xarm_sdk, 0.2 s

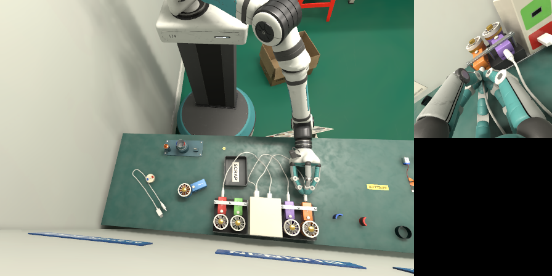R 610 479 848, 98 9 -17, -17 -1 -99, 1, tips 0 -10 146, 9 -3 147, 5 6 147, -4 6 146, -8 -3 147. Base. Camera 775 255 1681, -36 -18 -92, -16 98 -13
arm.set_servo_cartesian([609.6, 479.3, 848.0, -99.8, 0.1, -85.0])
arm.set_gripper_position(3)
arm.move_thumb(0.0, -9.6, 146.2)
arm.move_index(9.0, -2.7, 146.7)
arm.move_middle(4.7, 6.2, 146.7)
arm.move_ring(-4.2, 6.0, 146.1)
arm.move_little(-8.1, -2.5, 147.4)
base.move(0.0, 0.0, 0.0)

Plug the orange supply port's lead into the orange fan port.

arm.set_servo_cartesian([615.4, 478.9, 846.0, -99.8, 0.1, -85.1])
arm.set_gripper_position(0)
arm.move_thumb(0.0, -1.6, 141.7)
arm.move_index(-3.9, 1.2, 139.0)
arm.move_middle(-3.2, -4.6, 139.0)
arm.move_ring(2.9, -3.7, 138.5)
arm.move_little(6.2, 2.0, 138.8)
base.move(0.1, 0.0, 0.0)
